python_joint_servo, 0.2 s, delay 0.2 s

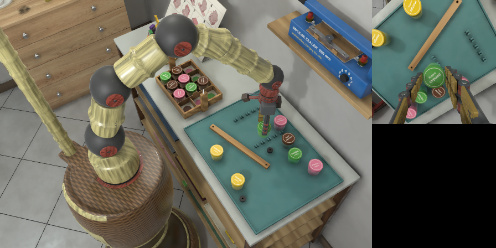R joints 34 19 33 88 -1 40 24, 512 -329 993, 0 -1 -100, 85 53 0, 52. Torso joints 310. Base. Camera -272 -652 2199, 42 40 -82, 60 -80 -8
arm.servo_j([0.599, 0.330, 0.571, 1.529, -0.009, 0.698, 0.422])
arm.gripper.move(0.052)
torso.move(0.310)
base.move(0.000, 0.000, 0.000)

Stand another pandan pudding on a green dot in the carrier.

arm.servo_j([0.420, 0.295, 0.588, 1.571, 0.000, 0.675, 0.593])
arm.gripper.move(0.048)
